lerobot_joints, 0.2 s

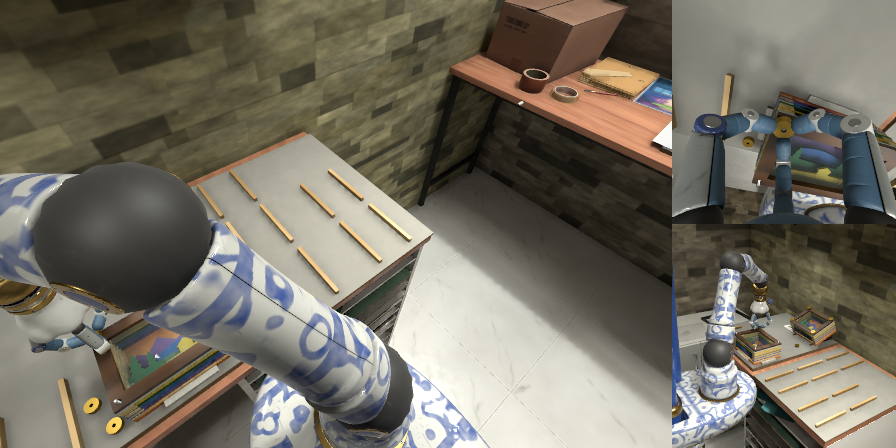R joints -47 25 -11 97 6 59 134, 426 293 101, -1 0 -100, -18 -98 0, 19, tips 0 -18 131, 15 9 132, -16 8 132. Torso joints 543. Base. Camera 0 103 663, 50 -40 -77, -63 -78 0
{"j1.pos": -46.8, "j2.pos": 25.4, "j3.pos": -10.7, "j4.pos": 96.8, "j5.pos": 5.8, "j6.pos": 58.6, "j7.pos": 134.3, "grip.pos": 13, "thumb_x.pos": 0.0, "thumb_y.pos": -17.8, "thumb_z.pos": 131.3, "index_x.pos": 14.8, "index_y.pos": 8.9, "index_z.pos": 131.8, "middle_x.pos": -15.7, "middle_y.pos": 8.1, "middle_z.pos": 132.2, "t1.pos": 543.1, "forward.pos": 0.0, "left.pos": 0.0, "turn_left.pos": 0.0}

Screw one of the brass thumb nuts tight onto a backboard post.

{"j1.pos": -50.5, "j2.pos": 25.8, "j3.pos": -15.4, "j4.pos": 96.9, "j5.pos": 7.7, "j6.pos": 58.6, "j7.pos": 154.9, "grip.pos": 3, "thumb_x.pos": 0.0, "thumb_y.pos": -14.2, "thumb_z.pos": 129.2, "index_x.pos": 9.4, "index_y.pos": 7.1, "index_z.pos": 128.8, "middle_x.pos": -10.0, "middle_y.pos": 3.5, "middle_z.pos": 128.1, "t1.pos": 543.1, "forward.pos": 0.0, "left.pos": 0.0, "turn_left.pos": 0.0}
